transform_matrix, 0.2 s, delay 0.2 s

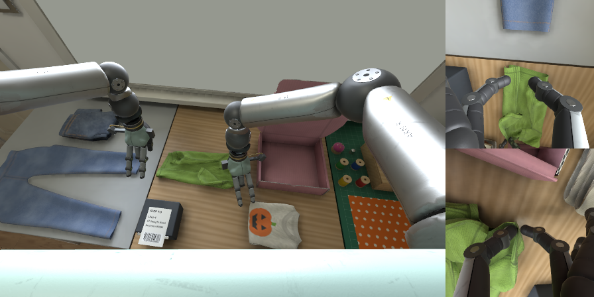R 432 -59 35, -21 -6 -98, -94 -26 21, 4, tips 0 -13 144, 23 92 137, 0 8 145, -23 93 137. L 514 278 112, -8 2 -100, 99 -15 -8, 25, tips 0 22 145, 23 -103 129, 0 -21 146, -23 -101 130. Base. Head 0 57. Camera 126 1 748, 54 0 -84, 0 -100 0
right matrix: 0.265 -0.942 -0.206 0.432 -0.964 -0.259 -0.058 -0.059 0.001 0.214 -0.977 0.035; gripper: 0.004; thumb: 0.000 -0.013 0.144; index: 0.023 0.092 0.137; middle: 0.000 0.008 0.145; ring: -0.023 0.093 0.137
left matrix: 0.150 0.985 -0.082 0.514 0.989 -0.149 0.018 0.278 0.006 -0.084 -0.996 0.112; gripper: 0.025; thumb: 0.000 0.022 0.145; index: 0.023 -0.103 0.129; middle: 0.000 -0.021 0.146; ring: -0.023 -0.101 0.130
base: 0.000 0.000 0.000
head: -0.001 0.999

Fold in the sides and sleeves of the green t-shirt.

right matrix: 0.266 -0.942 -0.206 0.428 -0.964 -0.259 -0.058 -0.060 0.001 0.214 -0.977 0.035; gripper: 0.018; thumb: 0.000 -0.019 0.145; index: 0.023 0.102 0.129; middle: 0.000 0.017 0.147; ring: -0.023 0.101 0.130
left gripper: 0.026; middle: 0.000 -0.020 0.146; ring: -0.023 -0.103 0.129
